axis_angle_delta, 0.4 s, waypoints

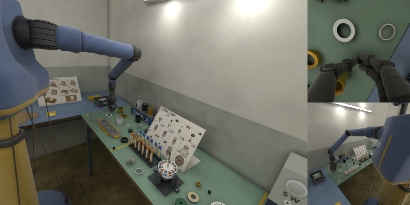R 690 -482 39, 0 0 -100, 62 79 0, 4, tips 0 -15 176, 15 12 178, -15 11 177. Base. Camera -833 -720 730, 93 -12 -36, -9 -99 10

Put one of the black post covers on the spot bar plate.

position: -9.9 4.0 3.6; rotation: -0.01 -0.01 1.00 25.5; gripper: 0.0; thumb: 0.0 0.5 -0.2; index: 0.0 -0.4 -0.2; middle: 0.0 -0.4 -0.1
base: 0.0 0.0 0.0
